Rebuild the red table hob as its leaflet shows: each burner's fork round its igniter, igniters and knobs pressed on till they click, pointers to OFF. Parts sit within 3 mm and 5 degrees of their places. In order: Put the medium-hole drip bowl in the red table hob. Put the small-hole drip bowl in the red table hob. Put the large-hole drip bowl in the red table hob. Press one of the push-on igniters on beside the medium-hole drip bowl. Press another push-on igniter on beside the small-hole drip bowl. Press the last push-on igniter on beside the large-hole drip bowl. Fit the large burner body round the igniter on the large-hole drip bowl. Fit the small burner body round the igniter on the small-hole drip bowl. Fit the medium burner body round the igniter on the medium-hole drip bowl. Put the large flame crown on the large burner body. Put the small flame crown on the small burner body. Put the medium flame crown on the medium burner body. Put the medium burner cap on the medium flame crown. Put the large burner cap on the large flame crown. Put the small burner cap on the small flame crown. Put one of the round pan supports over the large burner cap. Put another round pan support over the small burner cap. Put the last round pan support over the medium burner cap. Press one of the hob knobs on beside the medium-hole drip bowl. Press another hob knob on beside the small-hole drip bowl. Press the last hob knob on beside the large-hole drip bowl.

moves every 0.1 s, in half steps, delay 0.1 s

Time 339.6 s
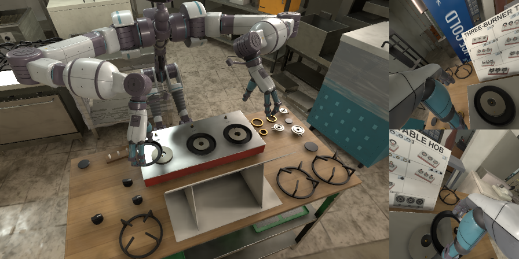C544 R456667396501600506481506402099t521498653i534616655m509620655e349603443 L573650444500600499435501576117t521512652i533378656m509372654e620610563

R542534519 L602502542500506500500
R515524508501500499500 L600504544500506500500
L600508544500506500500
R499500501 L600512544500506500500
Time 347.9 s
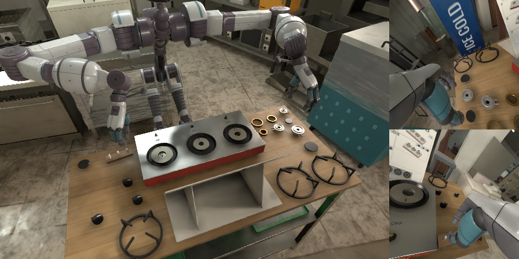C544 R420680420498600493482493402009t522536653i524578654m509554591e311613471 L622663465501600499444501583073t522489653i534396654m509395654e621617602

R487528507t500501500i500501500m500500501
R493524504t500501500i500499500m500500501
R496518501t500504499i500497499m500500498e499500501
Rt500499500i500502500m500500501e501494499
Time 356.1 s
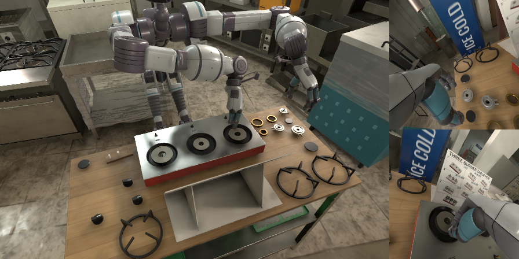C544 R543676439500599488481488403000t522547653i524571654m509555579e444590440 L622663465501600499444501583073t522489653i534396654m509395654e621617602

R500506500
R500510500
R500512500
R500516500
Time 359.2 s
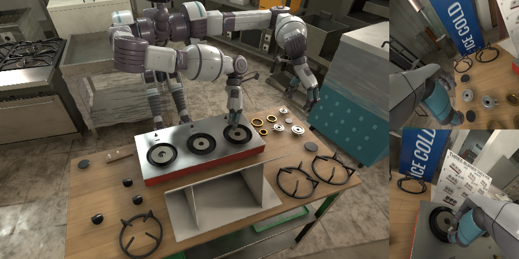C544 R543675439500599488481488403010t522537653i523580655m509554592e444590440 L622663465501600499444501583073t522489653i534396654m509395654e621617602

hold
R500496500
R500480500
R497460500
R476444498
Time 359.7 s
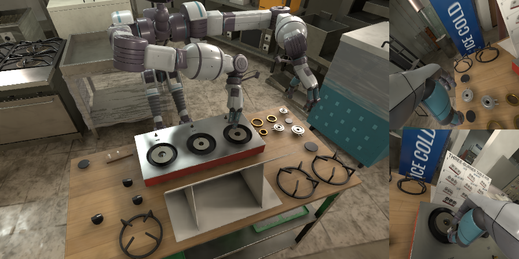C544 R543671439500599488481488403010t522537653i523579655m509554593e443587440 L622663465501600499444501583073t522489653i534396654m509395654e621617602

R451440494
R421448486
R399464482
R388476481
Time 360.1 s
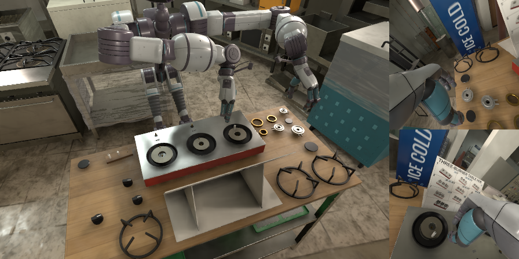C544 R528660437500599488481488403010t522537653i523579655m509554593e427580437 L622663465501600499444501583073t522489653i534396654m509395654e621617602

R386484480504500502500e384480490
R386490480
R385494481
R383500483
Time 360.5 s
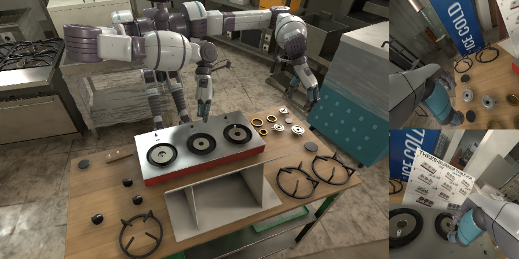C544 R504658433500599489482489402010t522537653i523579655m509554593e402578436 L622663465501600499444501583073t522489653i534396654m509395654e621616602

R386500480
R386504480e382502517
R385508481503500503500
R386510483
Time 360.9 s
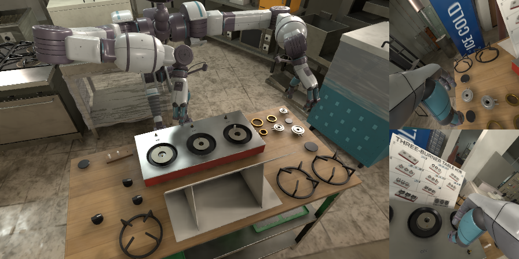C544 R480658429500599490482490402010t522537653i523579655m509554593e375579439 L622663465501600499444501583073t522489653i534396654m509395654e621616602

R386512483
R388514481e381520542
R386518480
R388520481
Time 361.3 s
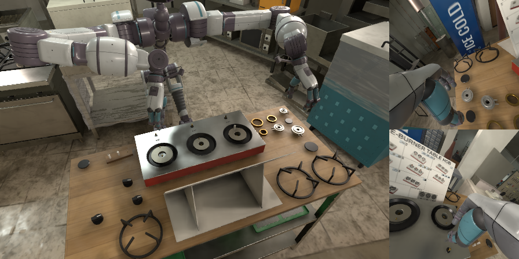C544 R456661425500600490482490402010t522537653i523579655m509554593e349584447 L622663465501600499444501583073t522489653i534396654m509395654e621616602

R388524481501502501500
R388528481e387542569
R390532481501500501500
R393536482
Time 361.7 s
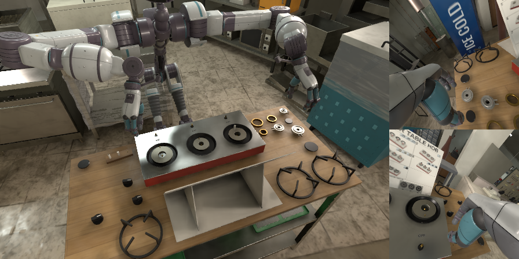C544 R432667420499600491481491402010t522537653i523579655m509554593e324594461 L622663465501600499444501583073t522489653i534396654m509395654e621616602

R395546483
R402556485
R414564487501500501500
R442566491e464532544
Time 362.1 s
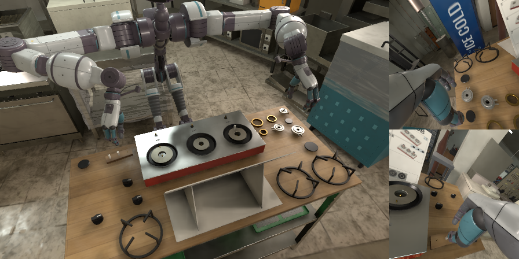C544 R412678417498600492482492402010t522537653i523579655m509554593e307608478 L622663465501600499444501583073t522489653i534396654m509395654e621616602

R469556493
R489532497
R497512500
hold
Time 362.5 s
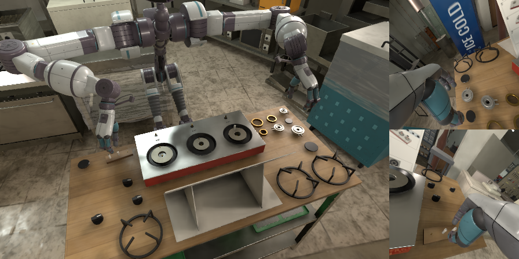C544 R408686416498600492482492402010t522537653i523579655m509554593e304610481 L622663465501600499444501583073t522489653i534396654m509395654e621616602

hold
R510510499
R519520496
R516526496
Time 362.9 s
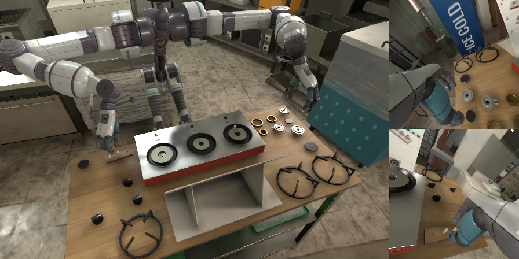C544 R409688416498600492482492402010t522537653i523579655m509554593e306610478 L622663465501600499444501583073t522489653i534396654m509395654e621616602

R507526499
R500522500e502514496
R499514501e500516500 Le499506501
R499508501
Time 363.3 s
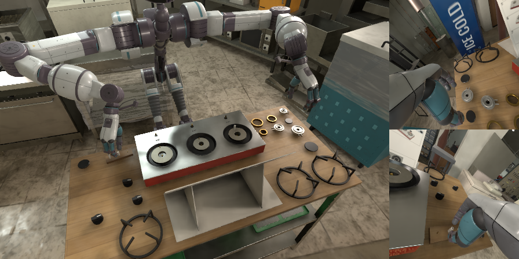C544 R410693416498600492482492402010t522537653i523579655m509554593e307612476 L622663465501600499444501583073t522489653i534396654m509395654e621617602

hold
hold
hold
Rt500502500i500498500
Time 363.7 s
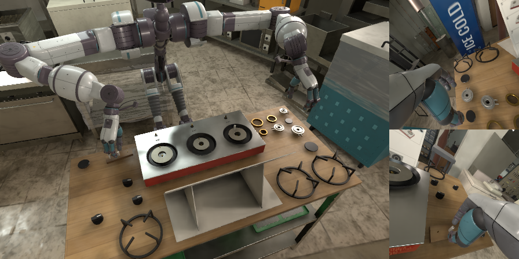C544 R410693416498600492482492402010t522537653i523579655m509554593e307612477 L622663465501600499444501583073t522489653i534396654m509395654e621617602

Rt500505500i501495500
R501500499
Rt500505500i501495500
Rt499504500i500495500
Rt499504500i500495500
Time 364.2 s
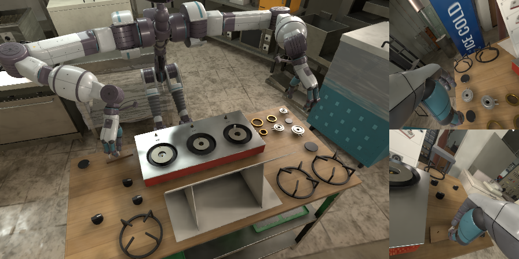C544 R410693416498600492482492402001t522542653i524574655m509554593e307612476 L622663465501600499444501583073t522489653i534396654m509395654e621617602

Rt500504500i501495500
Rt500501500i500499500
Rt501504498i501496498m500500499
Rt501507497i501493497m500499496
